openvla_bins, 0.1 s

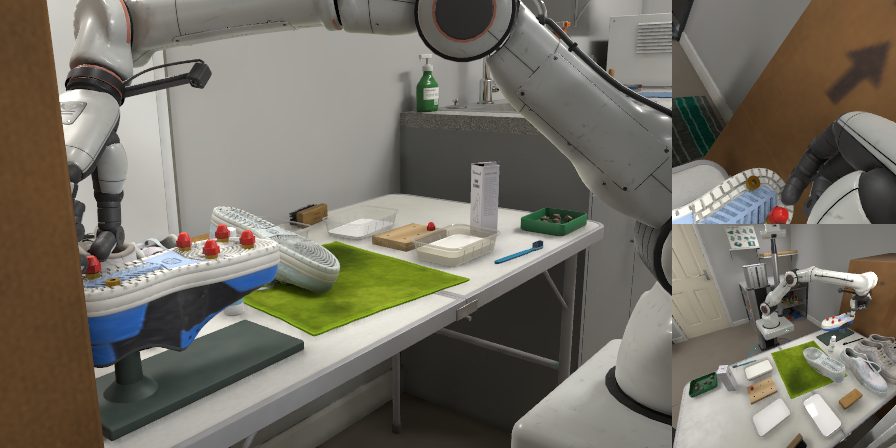R -269 48 712, 1 98 22, -20 22 -95, 9, tips 24 45 154, 25 88 157, 9 61 105, -14 57 93, -30 56 84. Base. Camera 1072, -3 -97 -24

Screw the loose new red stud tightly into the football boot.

128 129 128 128 120 126 16 128 128 128 128 128 128 128 128 128 128 128 128 128 128 128 128 128 128
